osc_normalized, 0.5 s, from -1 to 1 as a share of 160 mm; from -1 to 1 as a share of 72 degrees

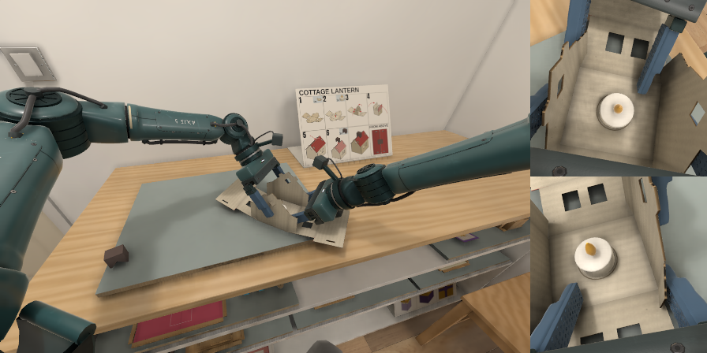R 495 40 34, 22 68 -70, 96 -26 5, 72. L 490 90 67, -13 -60 -79, -98 21 0, 110. Base. Camera 114 23 393, 80 22 -56, 26 -96 0

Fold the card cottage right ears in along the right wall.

[0.000, 0.000, 0.000, 0.000, 0.000, 0.000, -0.31, -0.020, -0.095, -0.103, 0.000, 0.000, 0.000, -1.00, 0.000, 0.000, 0.000]
